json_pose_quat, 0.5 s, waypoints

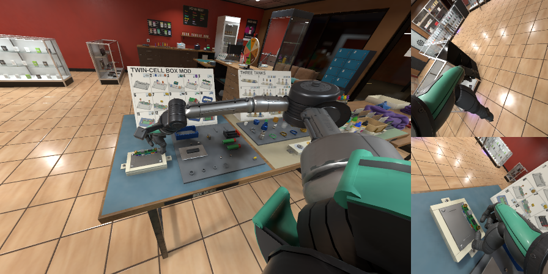R 536 -194 37, 5 0 -100, 98 20 5, 14, tips 17 26 107, 17 68 107, 6 44 74, -10 40 66, -21 39 60. L 477 359 298, 0 0 -100, -85 -53 0, 96, tips 15 12 123, 21 -106 124, 4 -106 125, -13 -107 122, -28 -104 102. Base. Head -40 30. Camera 130 -59 400, 59 -56 -59, -64 -76 9
{"right": {"position": [0.536, -0.194, 0.037], "rotation": [0.022, 0.634, 0.773, 0.017], "gripper": 0.014, "thumb": [0.017, 0.026, 0.107], "index": [0.017, 0.068, 0.107], "middle": [0.006, 0.044, 0.074], "ring": [-0.010, 0.040, 0.066], "little": [-0.021, 0.039, 0.060]}, "left": {"position": [0.477, 0.359, 0.298], "rotation": [0.000, -0.875, 0.484, -0.001], "gripper": 0.096, "thumb": [0.015, 0.012, 0.123], "index": [0.021, -0.106, 0.124], "middle": [0.004, -0.106, 0.125], "ring": [-0.013, -0.107, 0.122], "little": [-0.028, -0.104, 0.102]}, "base": [0.000, 0.000, 0.000], "head": [-0.704, 0.522]}

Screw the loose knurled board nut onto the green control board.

{"right": {"position": [0.535, -0.194, 0.038], "rotation": [0.019, 0.722, 0.691, 0.019]}, "left": {"position": [0.477, 0.360, 0.297]}}
